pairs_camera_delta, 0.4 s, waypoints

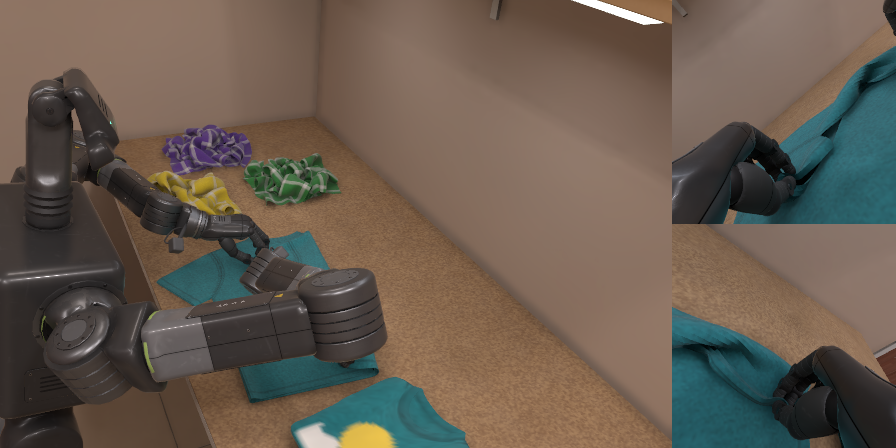R 5 231 1205, 7 85 52, 99 -11 5, 0, tips 16 44 122, 21 57 125, 4 57 124, -12 53 122, -28 55 109. L -168 78 1412, 44 72 54, -88 46 10, 0, tips 16 -44 122, 22 -57 125, 4 -56 124, -12 -52 121, -28 -55 109. Base. Camera 844, 6 -85 -52

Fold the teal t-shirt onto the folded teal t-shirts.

R: position x=+14 y=-17 z=-15 rotation rx=+0.7 ry=-0.5 rz=-4.1 grip=+1 thumb thumb_x=+1 thumb_y=+7 thumb_z=-3 index index_x=+0 index_y=-8 index_z=-3 middle middle_x=+0 middle_y=-1 middle_z=+0 ring ring_x=+0 ring_y=+0 ring_z=+0 little little_x=+0 little_y=+0 little_z=+0 | L: position x=+0 y=+0 z=+0 thumb thumb_x=+1 thumb_y=-7 thumb_z=-3 index index_x=-1 index_y=+8 index_z=-3 middle middle_x=+0 middle_y=+1 middle_z=-1 ring ring_x=+0 ring_y=-1 ring_z=+0 little little_x=+0 little_y=+0 little_z=+0 | base forward=+0 left=+0 turn_left=+0.0
